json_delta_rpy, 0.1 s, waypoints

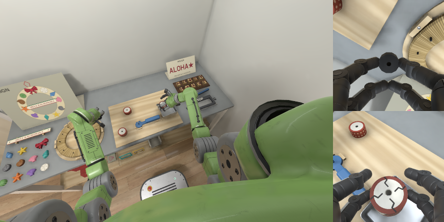R 585 -158 119, 49 52 -70, 73 -68 0, 47, tips 18 -31 147, 18 31 147, -18 34 147, -18 -34 147. L 617 270 135, 57 7 -82, -49 83 -27, 24, tips 19 20 147, 18 -20 147, -18 -7 143, -18 7 142. Base. Camera 98 -23 832, 50 -17 -85, -33 -94 0

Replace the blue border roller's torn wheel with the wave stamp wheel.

{"right": {"position": {"x": 5.6, "y": -18.2, "z": -7.9}, "rotation": {"roll": -0.6, "pitch": 0.6, "yaw": -0.7}, "thumb": {"thumb_x": 0.0, "thumb_y": -0.5, "thumb_z": 0.3}, "index": {"index_x": 0.0, "index_y": 0.3, "index_z": 0.3}, "middle": {"middle_x": 0.0, "middle_y": -15.0, "middle_z": -3.0}, "ring": {"ring_x": 0.0, "ring_y": 16.0, "ring_z": -4.0}}, "left": {"position": {"x": 0.4, "y": 0.6, "z": -1.0}, "rotation": {"roll": -0.2, "pitch": 0.0, "yaw": 0.1}, "grip": 0.06, "thumb": {"thumb_x": -0.9, "thumb_y": -11.1, "thumb_z": -4.0}, "index": {"index_x": 3.0, "index_y": 16.0, "index_z": -6.0}, "middle": {"middle_x": 0.0, "middle_y": 2.1, "middle_z": -1.2}, "ring": {"ring_x": 0.0, "ring_y": -2.2, "ring_z": -1.2}}, "base": {"forward": -0.4, "left": 0.4, "turn_left": 0.0}}
